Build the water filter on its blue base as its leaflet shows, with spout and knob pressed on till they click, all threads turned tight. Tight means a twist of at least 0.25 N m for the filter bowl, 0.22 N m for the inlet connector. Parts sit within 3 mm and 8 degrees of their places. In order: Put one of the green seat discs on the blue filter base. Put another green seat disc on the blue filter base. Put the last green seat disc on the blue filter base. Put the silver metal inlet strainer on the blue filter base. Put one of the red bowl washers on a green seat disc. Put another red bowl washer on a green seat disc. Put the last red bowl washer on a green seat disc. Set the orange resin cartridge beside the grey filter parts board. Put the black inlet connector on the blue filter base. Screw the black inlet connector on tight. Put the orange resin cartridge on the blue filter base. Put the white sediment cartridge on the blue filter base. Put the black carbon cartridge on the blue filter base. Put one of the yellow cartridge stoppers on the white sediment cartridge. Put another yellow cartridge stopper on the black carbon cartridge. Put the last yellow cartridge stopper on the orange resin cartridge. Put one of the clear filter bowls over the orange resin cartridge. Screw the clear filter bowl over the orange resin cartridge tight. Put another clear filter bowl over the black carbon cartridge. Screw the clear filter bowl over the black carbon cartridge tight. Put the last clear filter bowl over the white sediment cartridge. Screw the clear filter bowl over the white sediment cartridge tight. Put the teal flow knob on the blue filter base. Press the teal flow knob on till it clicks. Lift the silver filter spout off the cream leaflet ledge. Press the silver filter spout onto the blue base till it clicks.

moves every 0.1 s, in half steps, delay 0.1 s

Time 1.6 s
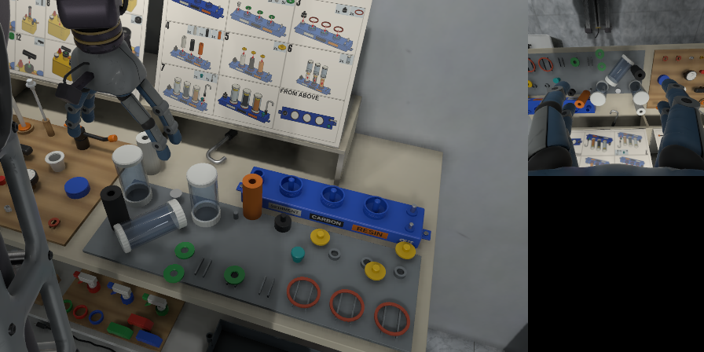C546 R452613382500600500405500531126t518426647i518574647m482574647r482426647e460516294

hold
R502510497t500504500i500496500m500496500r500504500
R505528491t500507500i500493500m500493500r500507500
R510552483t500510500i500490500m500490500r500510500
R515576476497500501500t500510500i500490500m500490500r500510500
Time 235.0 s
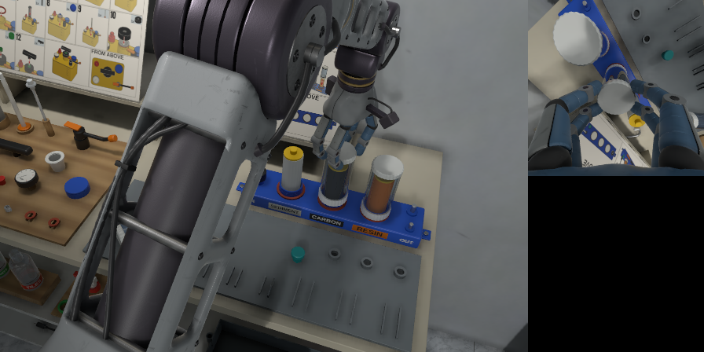C546 R541643406500600501425500433037t519474646i518527646m482528646r482472646e499543330

R500502500500552500500
R502502501500580500500
R502502501500602500500
R502502501500612500500
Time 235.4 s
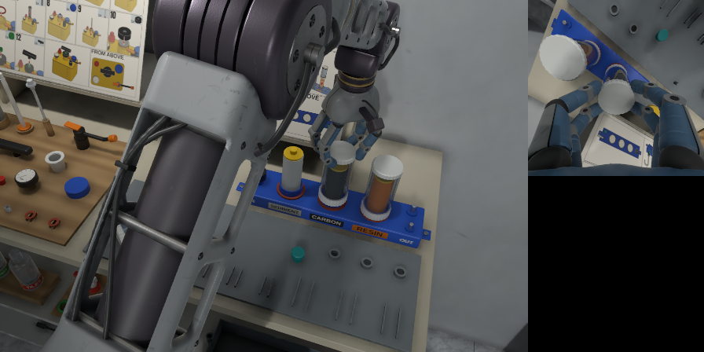C546 R541643406500600501404500473037t519474646i518527646m482528646r482473646e499543330

R502502501500616500500
R502502501500616500500
R502502501500614500500
R502502501500614500500
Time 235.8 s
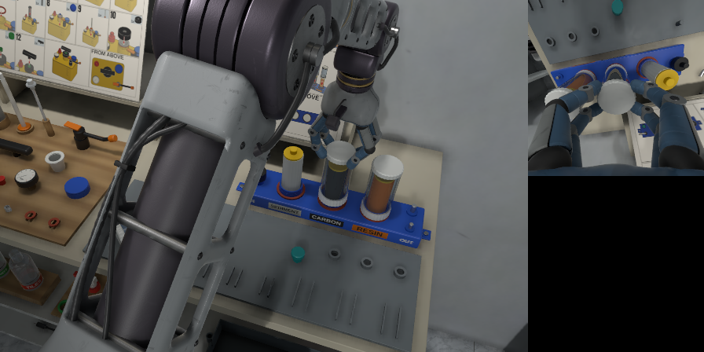C546 R541643406500600500417500556037t519474646i518527646m482528646r482473646e499543330

R502502501500616500500
R504502500502616501500
R504502500502614501500
R504502500500614500500
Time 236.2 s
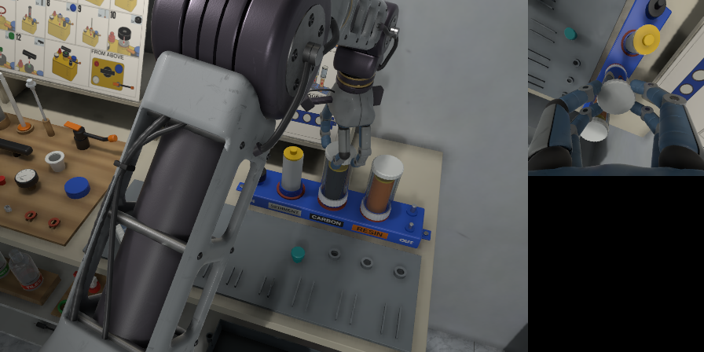C546 R540643406500600501489499599037t519474646i518527646m482528646r482473646e499543330

R504502500500616500500
R503502499500616500500t499517495i500475491
R503502499500614500500
R503502499500614500500
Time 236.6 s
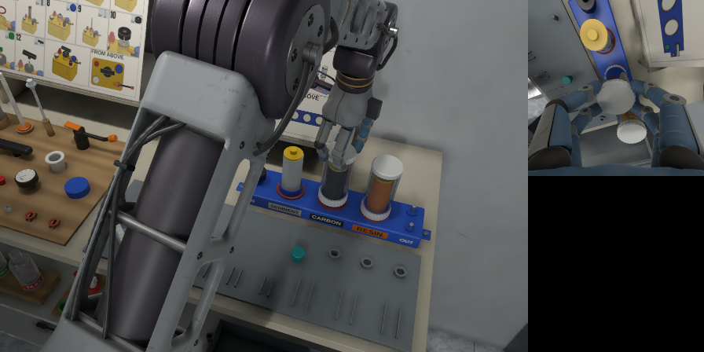C546 R540643406501600501568499573037t519474646i518527646m482528646r482472646e498543330

R504502498502616501500
R504502498502616501500
R504502498499614502500
R504502498499614502500
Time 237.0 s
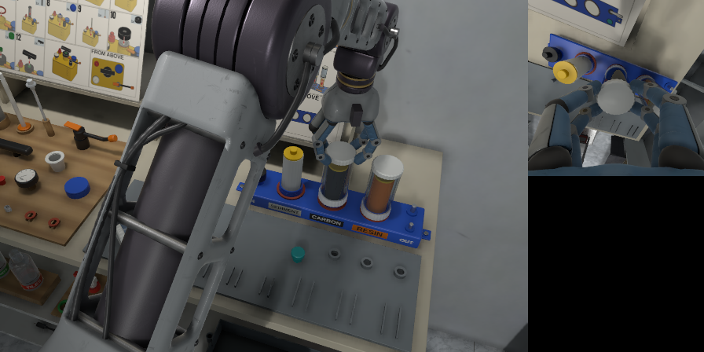C546 R541643406500600501599500485037t519473646i518527646m482528646r482472646e499543330

R504502498500616500500
R501502498500616500500
R501502498500614500500
R501502498499614502500
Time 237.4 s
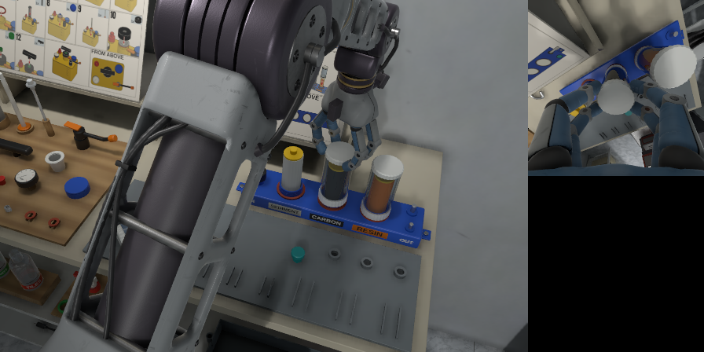C546 R541644406500600501561501421037t519473646i518527646m482528646r482472646e499543330

R501502498499610502500
R501502498500590500500
R501502498500566500500
R500502500500536500500
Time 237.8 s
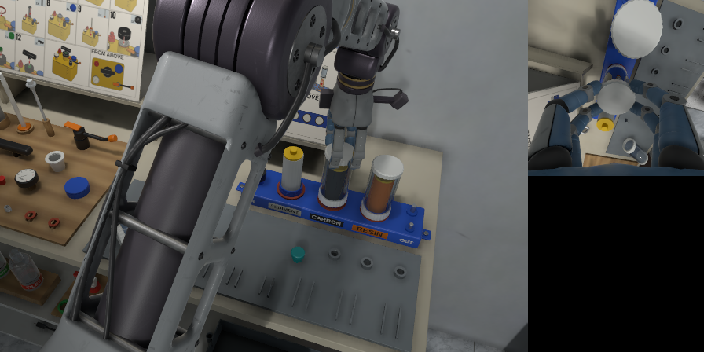C546 R541644406500600501487501401037t519473646i518527646m482528646r482472646e499543330

hold
hold
Rt500514496i500482494m500480494r500520494
R503502499500496500500t500505499i500494499m500493499r500507499
Rt500499500i500500501m500500501r500500501
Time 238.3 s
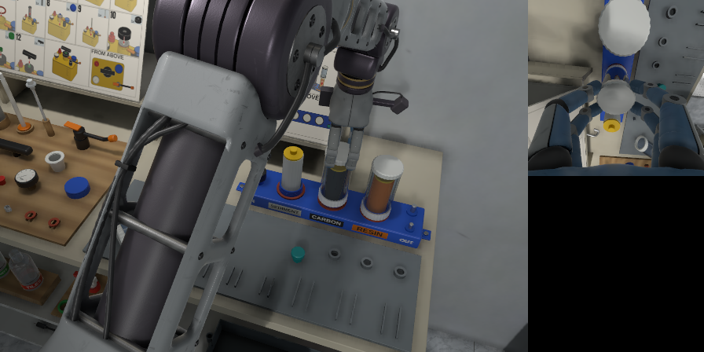C546 R541644406500600501481501402037t519473646i518527646m482528646r482472646e499543330

R500502500500496500500i500501500m500501500r500499500
R500502500500496500500t500499500
R502502501500492500500i500500499m500501499r500500499
R502502501500472500500t500497500i500502500m500503500r500498500
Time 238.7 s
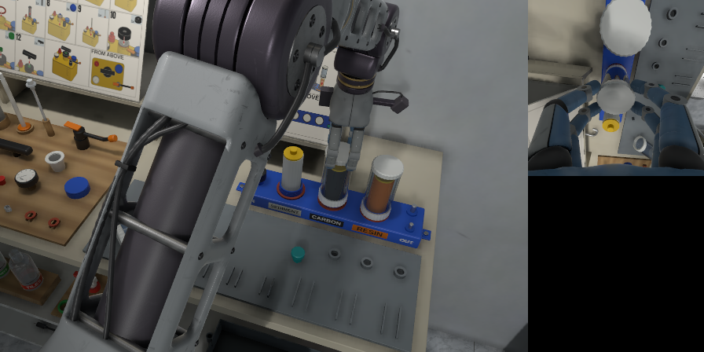C546 R541644406500600501484501401041t519471646i518529646m482530646r482470646e499543330

R500502500500448500500t500493500i500507500m500506500r500494500
R500502500500420500500t499492500i500508500m500507500r500493500
R500500500500398500500t500496500i500505500m500504500r500496500
R500500500501388498500t500499500r500499500
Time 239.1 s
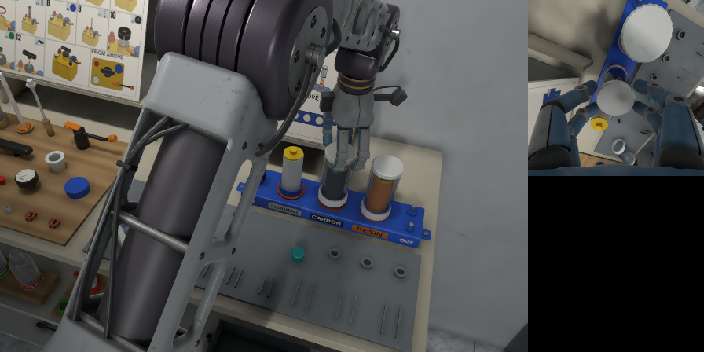C546 R541644406500600501521501402052t519465646i518534646m482535646r482465646e499543330

R500500500501386498500i500500501m500500501
R500498500500386500500
R500498500500386500500m500499500
R500500500501386498500
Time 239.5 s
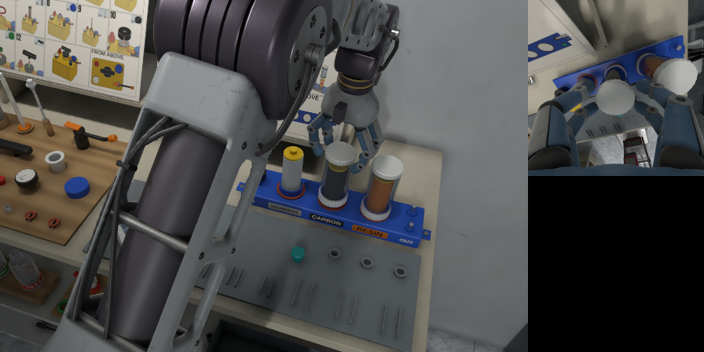C546 R541644406500600501592500462056t519464646i518536647m482536647r482464646e499543330

R500500500501386498500
R500500500500386500500
R500500500500386500500
R500500500500386500500
